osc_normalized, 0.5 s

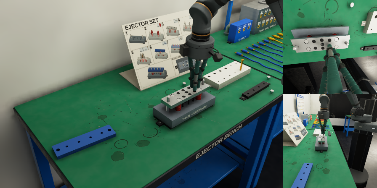R 430 -330 119, -2 0 -100, -35 -94 1, 11. Base. Camera 790 575 722, -13 -82 -56, -99 16 0

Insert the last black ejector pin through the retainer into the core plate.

[0.001, -0.001, -0.065, 0.003, 0.003, -0.001, 0.60, 0.000, 0.000, 0.000]
